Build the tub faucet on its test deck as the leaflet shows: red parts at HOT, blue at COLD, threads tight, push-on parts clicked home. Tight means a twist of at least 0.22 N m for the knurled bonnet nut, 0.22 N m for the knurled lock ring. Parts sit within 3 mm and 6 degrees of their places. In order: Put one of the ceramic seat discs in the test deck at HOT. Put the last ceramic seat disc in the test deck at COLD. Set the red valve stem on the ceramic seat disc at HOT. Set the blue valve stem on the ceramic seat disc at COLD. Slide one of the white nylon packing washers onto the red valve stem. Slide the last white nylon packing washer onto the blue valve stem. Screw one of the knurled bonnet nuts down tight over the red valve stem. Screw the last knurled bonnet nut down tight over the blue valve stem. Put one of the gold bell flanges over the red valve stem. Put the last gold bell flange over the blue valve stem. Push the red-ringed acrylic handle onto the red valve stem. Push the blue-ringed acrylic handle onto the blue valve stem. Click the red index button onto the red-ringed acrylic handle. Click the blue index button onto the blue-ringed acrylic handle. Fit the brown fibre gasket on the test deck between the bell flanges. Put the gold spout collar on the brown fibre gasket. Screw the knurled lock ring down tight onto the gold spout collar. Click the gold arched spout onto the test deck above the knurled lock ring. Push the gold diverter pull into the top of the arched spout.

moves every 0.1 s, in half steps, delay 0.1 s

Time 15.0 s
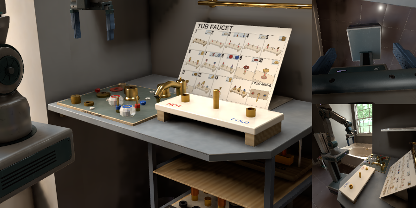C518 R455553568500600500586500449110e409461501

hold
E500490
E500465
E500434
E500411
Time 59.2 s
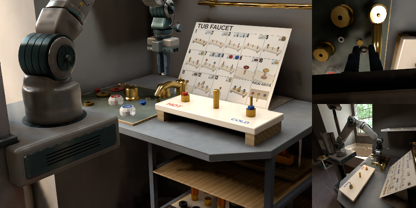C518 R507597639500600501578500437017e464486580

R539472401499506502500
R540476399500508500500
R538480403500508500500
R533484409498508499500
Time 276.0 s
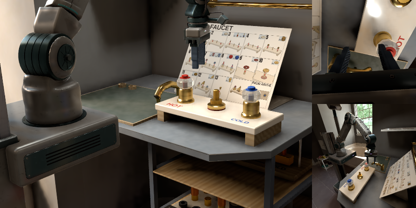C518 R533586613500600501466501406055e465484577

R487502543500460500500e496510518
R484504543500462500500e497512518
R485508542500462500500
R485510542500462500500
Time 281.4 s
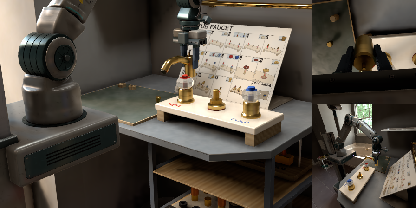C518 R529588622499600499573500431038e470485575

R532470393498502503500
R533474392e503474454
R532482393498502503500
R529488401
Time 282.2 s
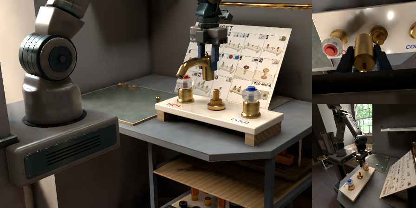C518 R539585589498600498572500430038e472478560

R500500500499500502500
R497498500
R500498497499500502500
R512502479495502504500
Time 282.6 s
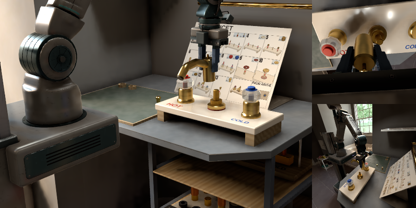C518 R539585589497600498572500430038e473478560

R522510459492504507500
R526518454493504509500
R521524460495502506500
R512524479495502504500
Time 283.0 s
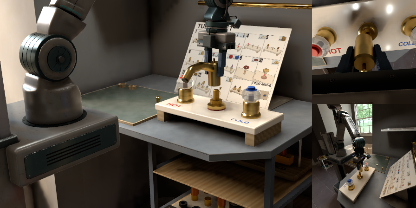C518 R543588580492599494570501429038e478481560

R503520492
R500510500
R500506500
hold
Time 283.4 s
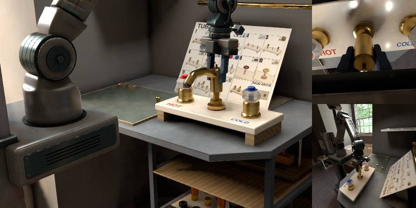C518 R544591579492599492570500428038e480483561

hold
R502510501
R502522501
R502528501
R502522501
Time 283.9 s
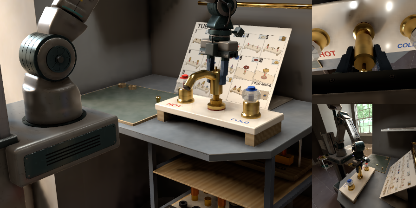C518 R544595579492599492570500428038e481484562

R500516500
R501514498
R503518500
R503524500
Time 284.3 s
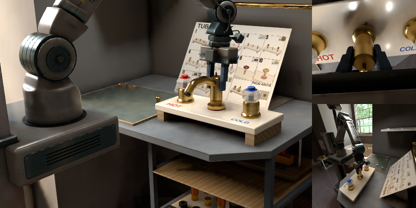C518 R544598579492599492570500428038e482485563

R502526501
R503522500
R503514500
R503502500
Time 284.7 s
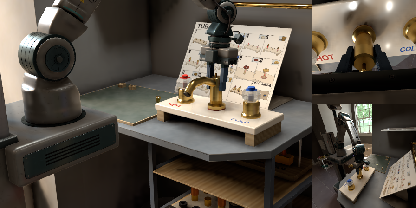C518 R543598579492599491570500428038e483486563

R503496500
R503490500
hold
hold
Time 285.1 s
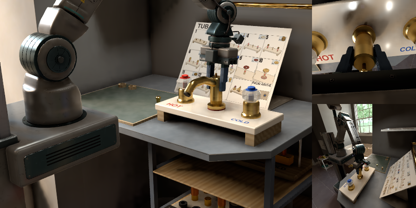C518 R543598580492599491570500428038e482485563

R503494500
R503498500503500500513
R503500500
hold
hold
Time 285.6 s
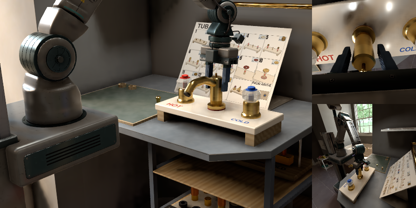C518 R544598579492599492569500428051e483485563

hold
hold
R500472500
R498442503
